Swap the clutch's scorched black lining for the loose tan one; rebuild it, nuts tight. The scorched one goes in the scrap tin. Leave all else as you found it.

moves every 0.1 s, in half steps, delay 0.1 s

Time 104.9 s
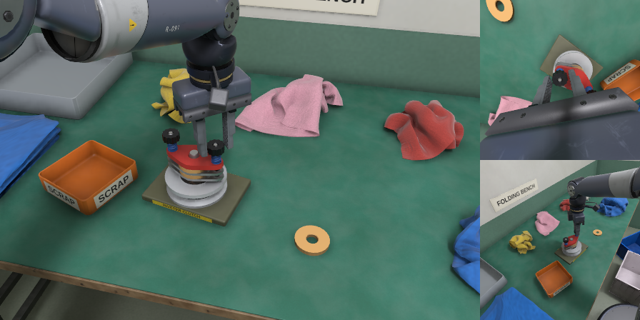C539 R487609389500600500403500475036e450520320

R502500499500620500500
R502498499502620499500
R499498498502620499500
R499498498502618499500
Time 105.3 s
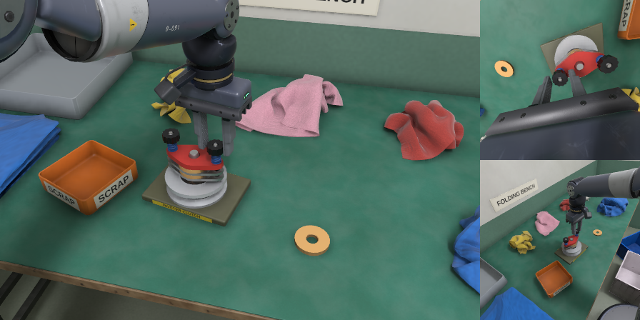C539 R487609389500600500420500560036e450520321

R499500498500620500500
R500500497500618500500
R502498499502620499500
R502498499502620499500
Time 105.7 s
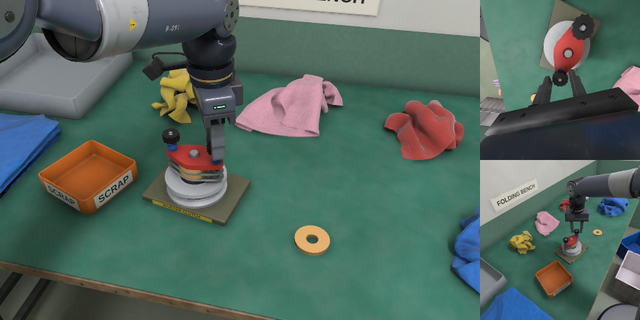C539 R487609389500600500497500600036e450520321

R499498498502620499500
R499500498502620499500
R499500498502612499464
R499498498500568500500
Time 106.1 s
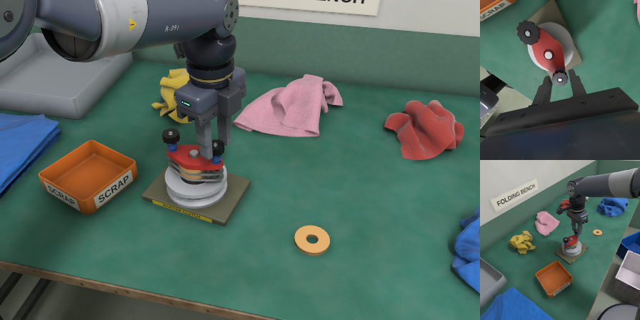C539 R487609389500600500575500566034e450520321

R500498497500524500500
hold
R500498497500492500500
R499498498500450500500
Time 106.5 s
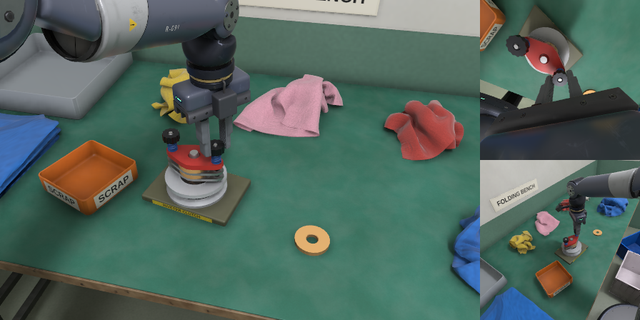C539 R487609389500600500581500559028e450520321

R499498498500406500500
R499498498498384501500
R500498497498382501500
R500498497498380501500
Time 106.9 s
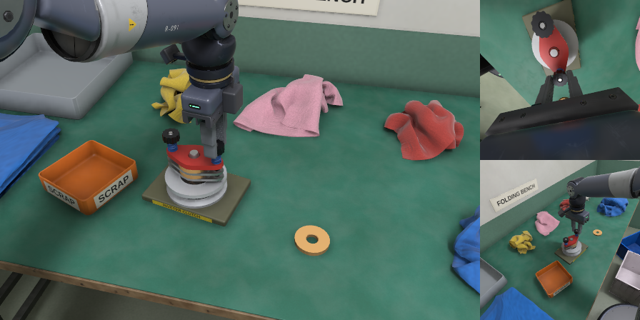C539 R487609389500600500515500599028e450520320

R500498497498380501500
R499498498498380501500
R499498498498382501500
R499498498498380501500
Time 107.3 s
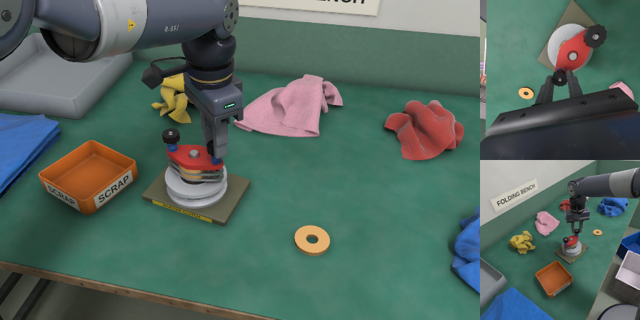C539 R487609389500600501433499574028e450520320

R499498498497378500500
R499498498497380500500
R499498498497380500500
R499498498498382501500
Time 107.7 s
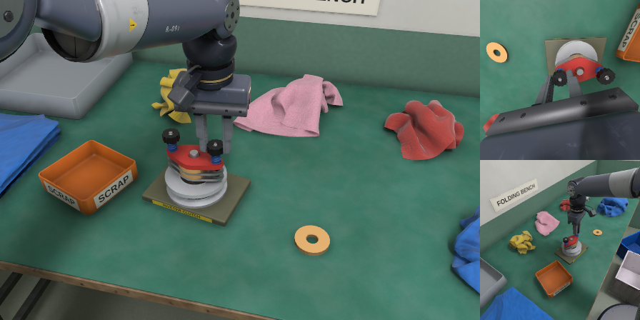C539 R487609389500600500400500493028e450520320

R499498498500380500500
R499498498500380500500
R499498498498380501500
R499498498498382501500
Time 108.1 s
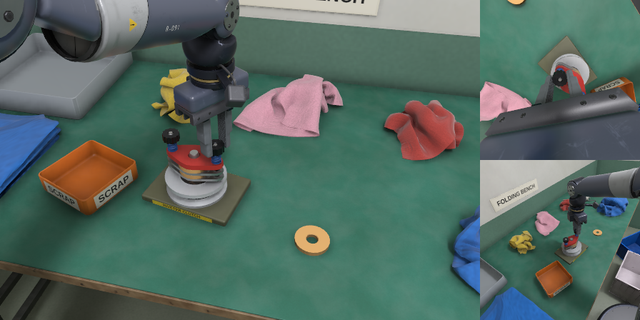C539 R487609389500600500443500418028e450520320

R499498498498380501500
R499498498498382501500
R499498498498380501500
R499498498498378501500
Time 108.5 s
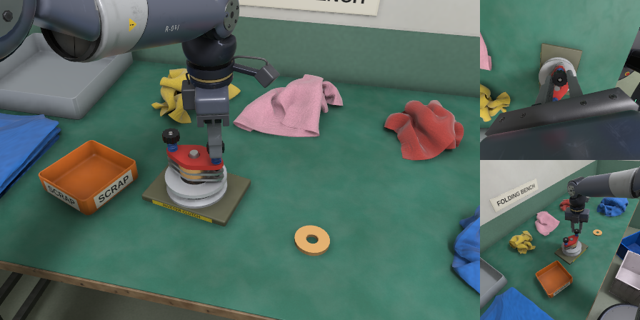C539 R487609389500600501528501404028e450520320

R499498498498388501500
R499498498497430500500
R499498498499474498500
hold
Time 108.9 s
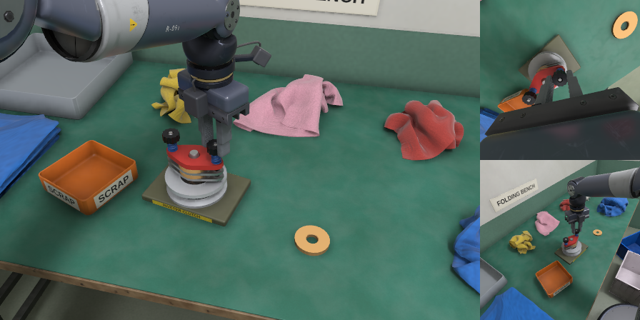C539 R487609389500600500574500433028e450520320

hold
R499498498500502500510
R499498498500502500508
hold
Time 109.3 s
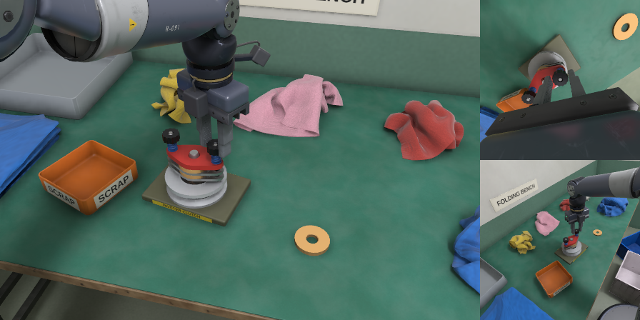C539 R487609389500600500574500432036e450520320

hold
R500498497500508500500
R500498497500550500500
R500500497500594500500
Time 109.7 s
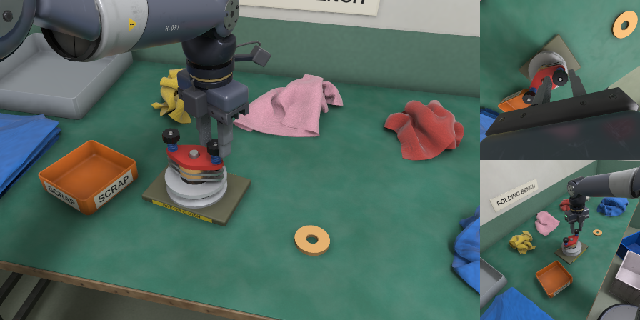C539 R487609389500600500562500422036e450520320

R500500500500616500500
R500498500502618499500
R499498498500620497500
R500498497500618500500
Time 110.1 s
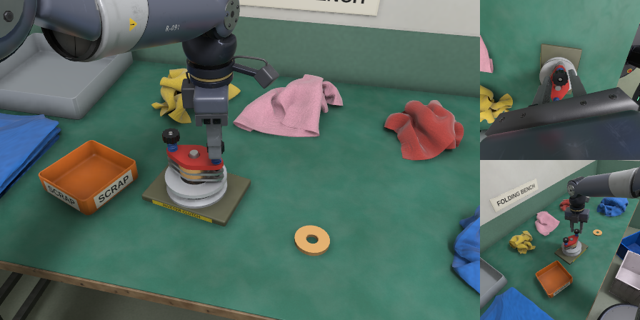C539 R487609389500600500479500402036e449520320

R500500497500618500500
R500500497500620500500
R499500498502620499500
R500498500502620499500
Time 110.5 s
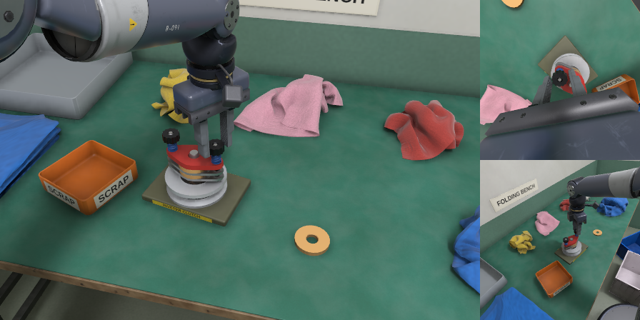C539 R487609389500600500411500455036e450520320

R499498498500618500500
R499498498500620500500
R502498499502620499500
R502498499502620499500
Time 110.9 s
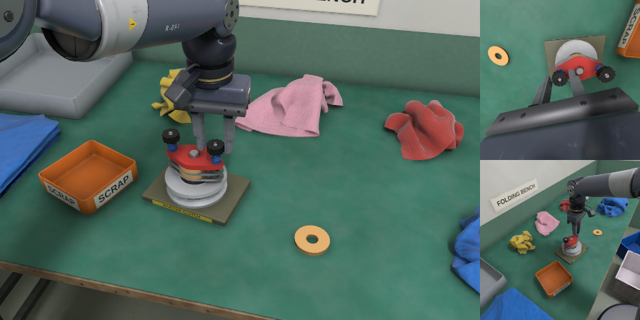C539 R487609389500600500409500541036e450520321

R500500497500620500500
R499500498500618500500
R499498498502618499500
R499498498502618499500
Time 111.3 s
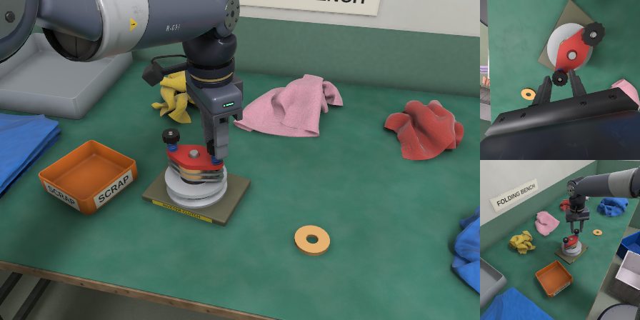C539 R487609389500600500476500597036e450520321

R500498497502618499500
R502500499502620499500
R499498498502620499500
R499498498500612500464
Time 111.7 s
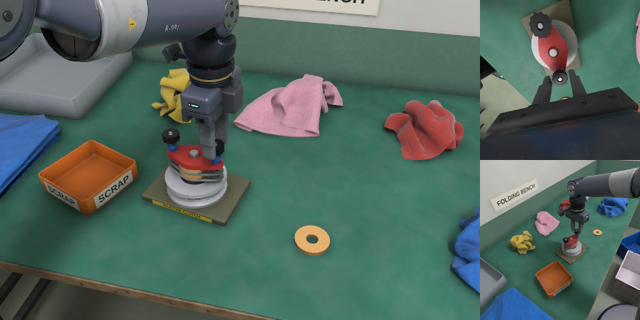C539 R487609389500600500561500580036e450520320

R499498498500568500500
R502500499500526500500
hold
R500500497500492500500
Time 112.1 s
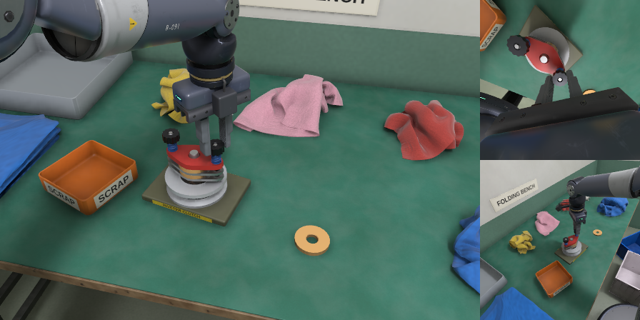C539 R487609389500600500582500558028e450520321

R500500497500450500500
R500500497500406500500
R500500497500386500500
R500500497498382501500
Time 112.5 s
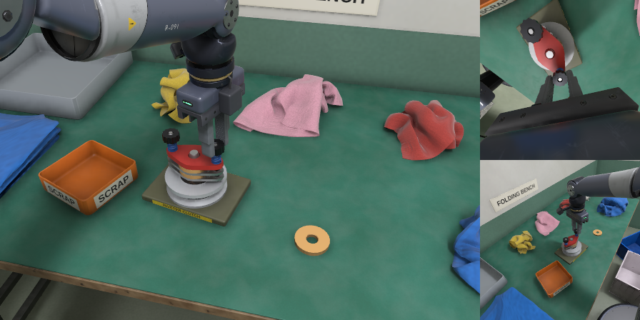C539 R487609389500600500536500593028e450520320

R500500497498382501500
R500500497498378501500
R500500497498380501500
R499500498498382501500
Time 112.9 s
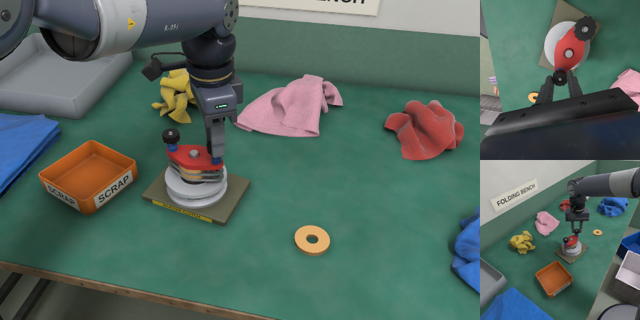C539 R487609389500600501450500587028e450520320

R499500498498382501500
R499500498497382500500
R499500498497380500500
R499500498498380501500
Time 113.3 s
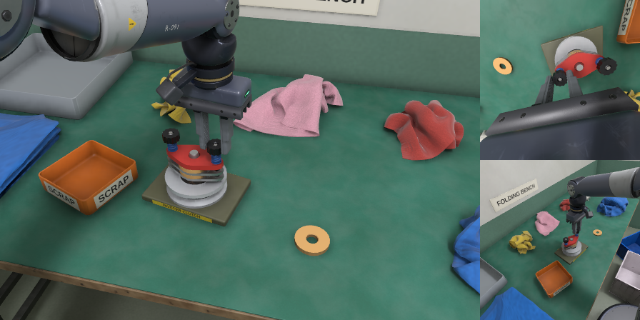C539 R487609389500600500401500515028e450520320

R499500498498382501500
R499500498500380500500
R499500498498380501500
R499500498498380501500
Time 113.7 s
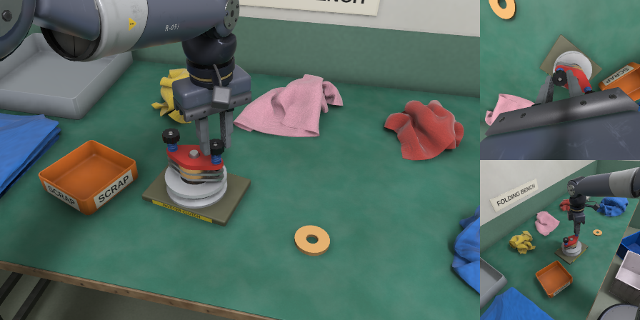C539 R487609389500600500426500433028e450520320

R499500498500380500500
R499500498498380501500
R499500498498380501500
R499500498498380501500
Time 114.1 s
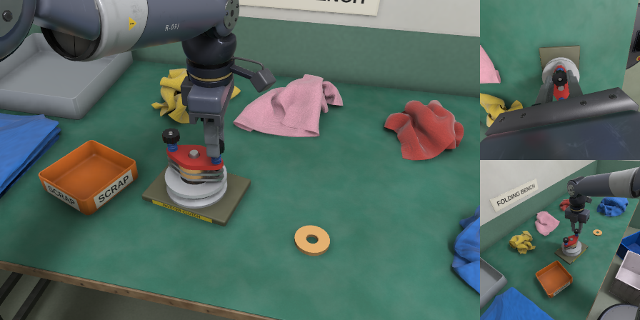C539 R487609389500600500507500400028e450520320

R499500498498380501500
R499500498498388501500
R499500498498430501500
hold
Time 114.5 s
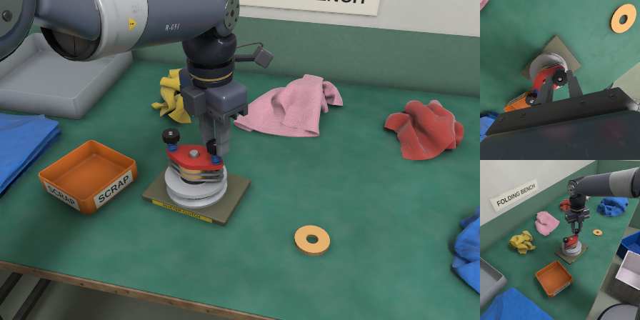C539 R487609389500600500572500431028e450520320

R499500498500496500500
hold
hold
R499500498500500500510
R499500498500500500508
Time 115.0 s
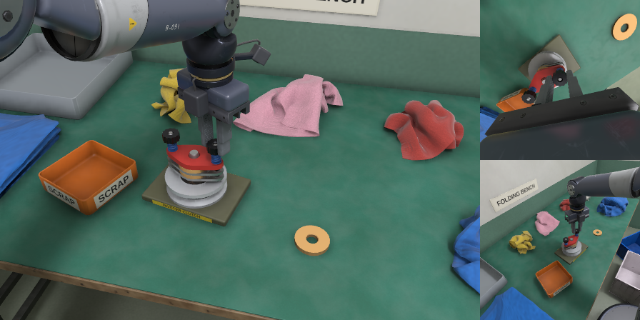C539 R487609389500600500574500432028e450520320

hold
hold
R500498497500508500500
R500498497500550500500
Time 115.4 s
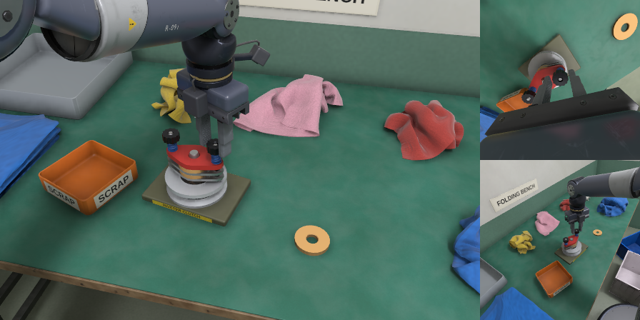C539 R487609389500600500573500432036e450520320

R502498499500594500500
R500498500500616500500
R499498498502618499500
R499498498500618497500
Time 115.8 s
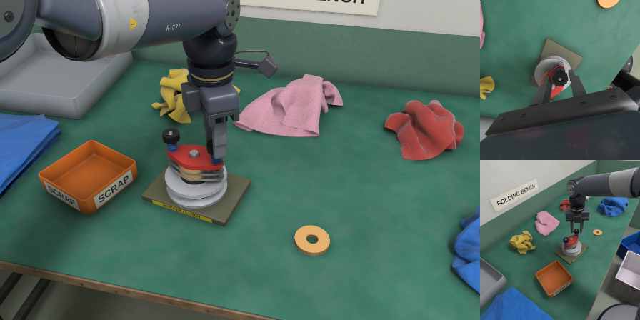C539 R487609389500600500513500401036e450520320

R500498497500618500500
R502500499500620500500
R500500497500618500500
R499500498502620499500
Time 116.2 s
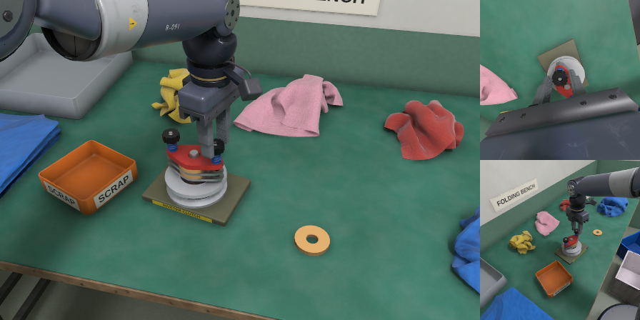C539 R487609389500600500431500427036e450520321

R499498498502622499500
R499498498500618500500
R500498500500618500500
R502500499502620499500
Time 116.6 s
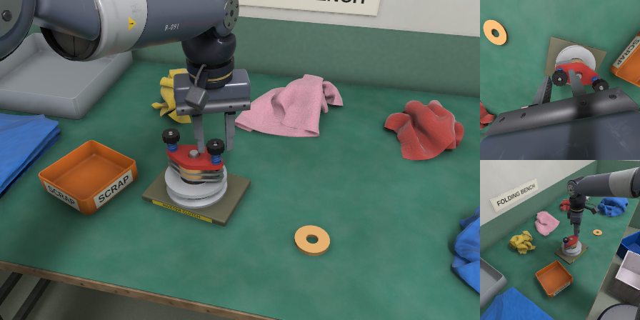C539 R487609389500600500400500509036e450520321

R500500497502618499500
R500498497500618500500
R499498498500618500500
R499500498502620499500
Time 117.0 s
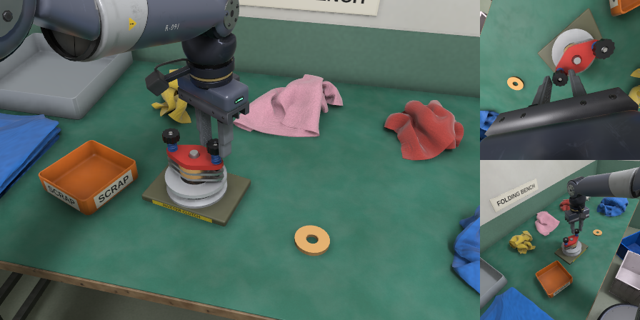C539 R487609389500600500444500583036e450520321

R499498498502620499500
R500498500502618499500
R502498499502618499500
R500500497500618500500
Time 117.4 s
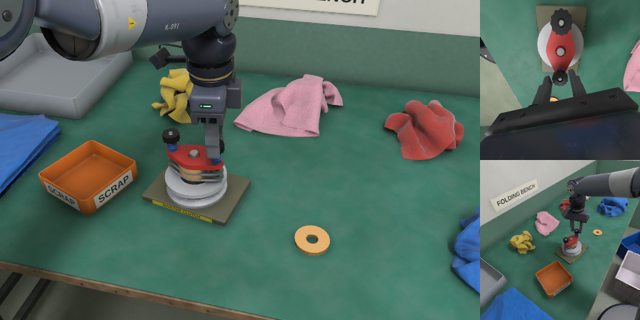C539 R487609389500600500530500595036e450520320

R499498498500612500464
R499498498502570499500
hold
R500500497500504500500
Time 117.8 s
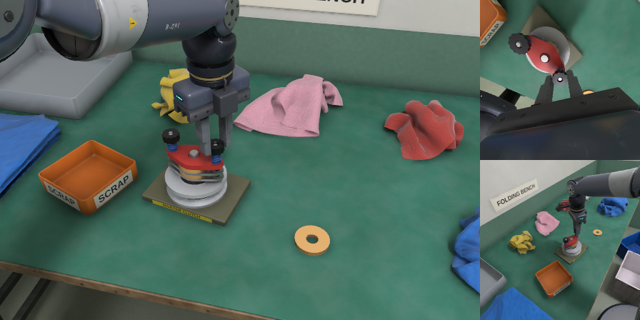C539 R487609389500600500582500558029e450520320

R500500497500492500500
R500500497500450500500
R500500497500404500500
R500500497498384501500
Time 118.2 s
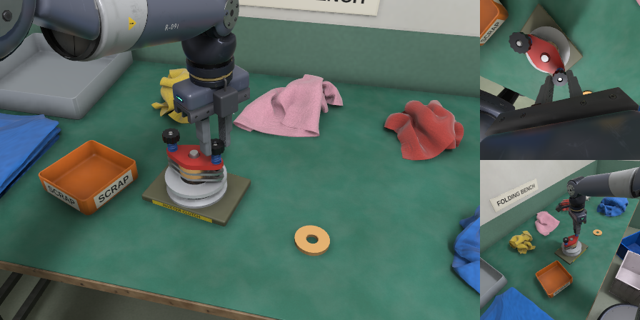C539 R487609389500600500565500576028e450520320

R500500497498382501500
R500500497498380501500
R500500497498380501500
R500500497498380501500
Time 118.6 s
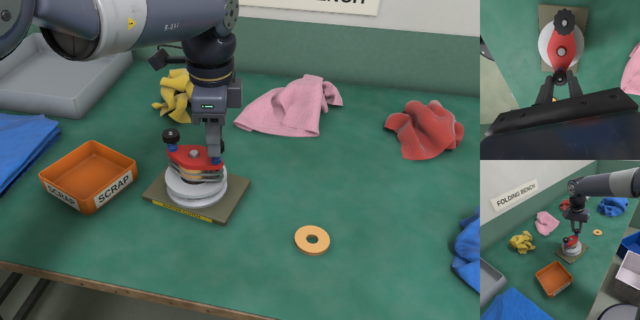C539 R487608389500600501482500598028e450520320

R500498497497380500500
R499498498497378500500
R500498500497378500500
R500498500497380500500
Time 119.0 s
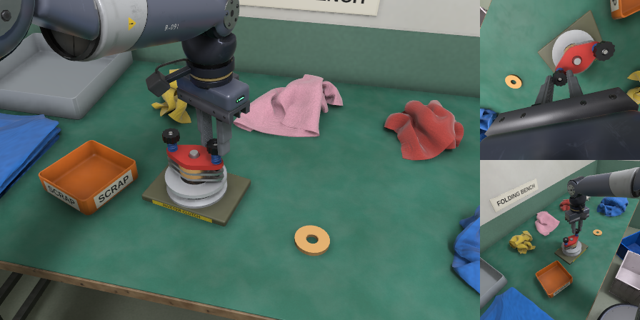C539 R487608389500600500412500547028e450520320

R500498500500380500500
R500498500500382500500
R499498498500382500500
R499498498500380500500
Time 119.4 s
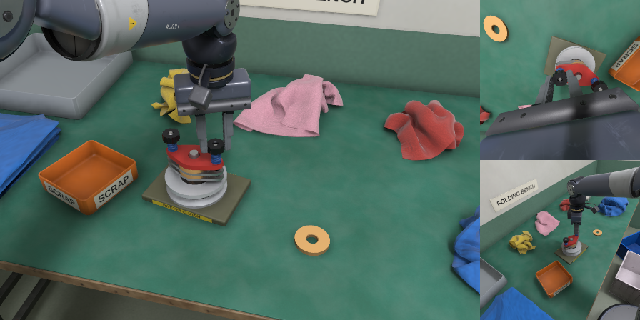C539 R487608389500600500408500460028e450520320

R499498498498380501500
R499498498498380501500
R499498498498380501500
R499498498498380501500
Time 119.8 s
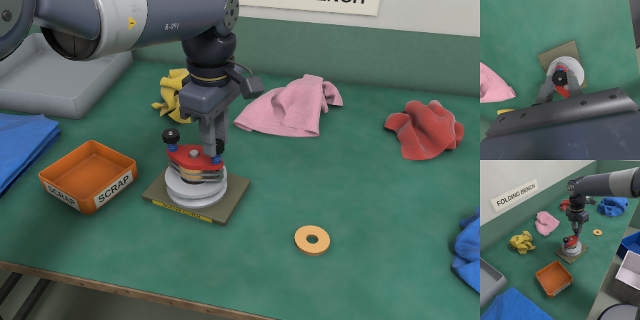C539 R487608389500600500473500404028e449520320

R499498498498378501500
R499498498498380501500
R499498498498388501500
R499498498498430501500
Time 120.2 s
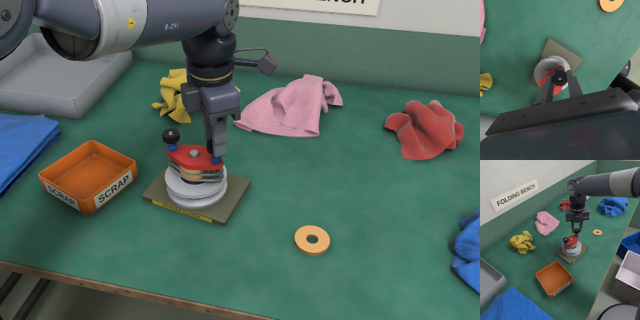C539 R487608389500600501558500419028e450520320

hold
R499500498499496498500
hold
hold
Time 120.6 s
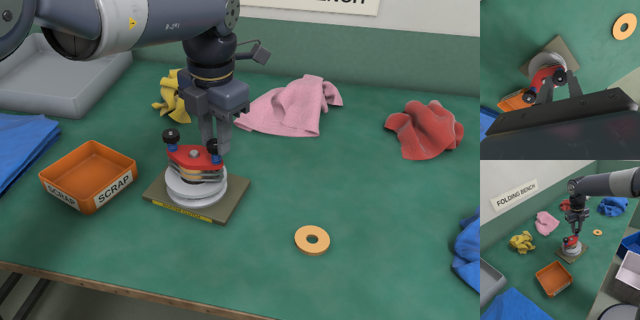C539 R487608389500600500574500432028e450520320

R499500498500500500510
R499500498500500500508
hold
R500498497
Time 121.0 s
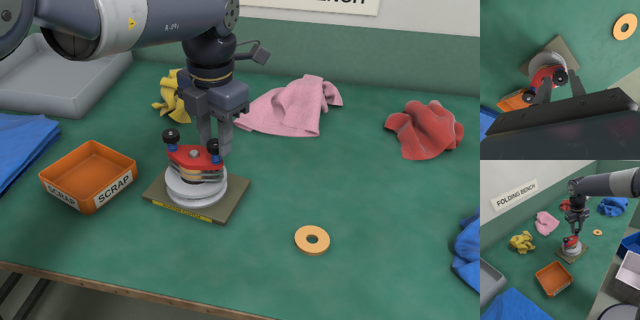C539 R487608389500600500574500432036e450520320

R500498497500508500500
R500498497500550500500
R500498500500594500500
R500498500500614500500
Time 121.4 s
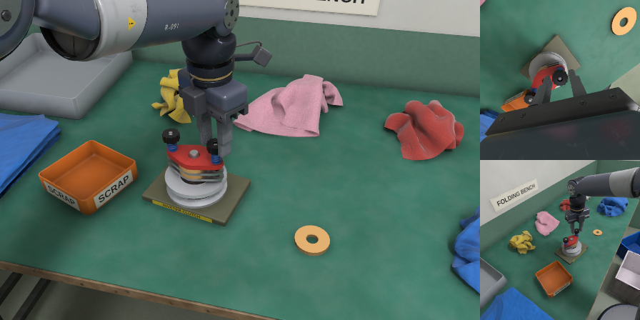C539 R487608389500600500554500416036e450520320

R499500498500618500500
R500500497500620500500
R500498497502620499500
R500498497500620497500
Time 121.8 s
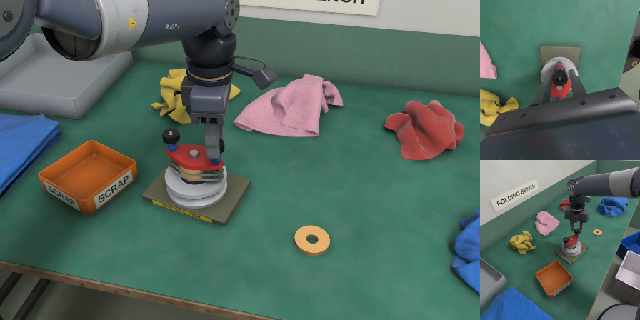C539 R487608389500600500470500405036e450520320

R499498498500620500500
R500500500500618500500
R502500499502618499500
R499498498502620499500
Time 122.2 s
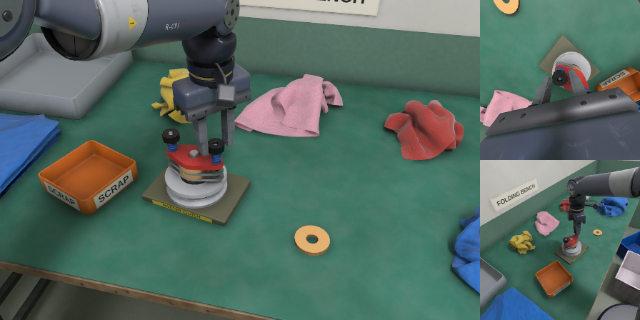C539 R487608389500600500407500464036e450520320

R499498498500620500500
R499498498500618500500
R500500497502618499500
R500498497502620499500
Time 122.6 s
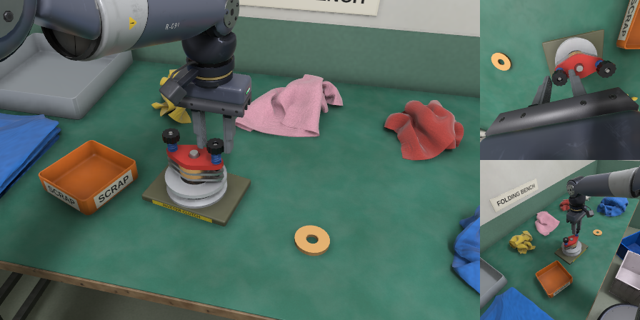C539 R487608389500600500414500550036e449520320

R500498497500618500500
R500498500500618500500
R500500500502618499500
R499500498502620499500
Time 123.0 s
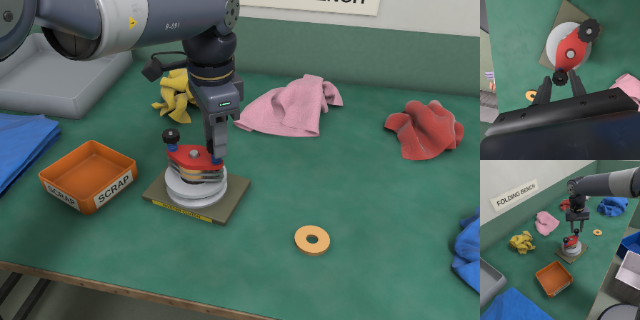C539 R487608390500600500484500599036e450520321

R500498497502620499500
R500498497502620499500
R499498498502618499500
R499498498500618500500
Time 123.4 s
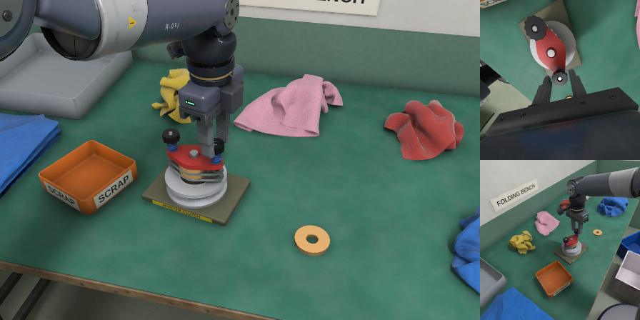C539 R487608389500600500567500574036e449520320

R500498500500612500464
R502500499502570499500
hold
R500500497500504500500
